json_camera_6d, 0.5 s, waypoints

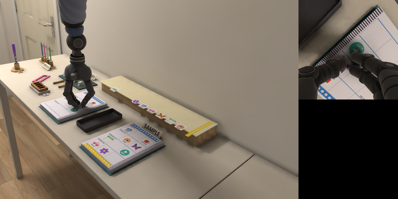R -302 13 1162, -5 92 39, -100 -7 3, 6, tips 0 -15 176, 15 14 178, -15 13 178. Camera 530, 5 -89 -44
{"arm": {"position": [-0.302, 0.013, 1.162], "rotation": [-0.053, 0.383, -0.922, -0.997, -0.067, 0.029], "gripper": 0.006, "thumb": [0.000, -0.015, 0.176], "index": [0.015, 0.014, 0.178], "middle": [-0.015, 0.013, 0.178]}}

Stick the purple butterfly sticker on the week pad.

{"arm": {"position": [-0.305, 0.011, 1.162], "rotation": [-0.054, 0.382, -0.923, -0.988, -0.155, -0.006], "gripper": 0.025, "thumb": [0.000, -0.025, 0.176], "index": [0.015, 0.020, 0.178], "middle": [-0.015, 0.023, 0.179]}}
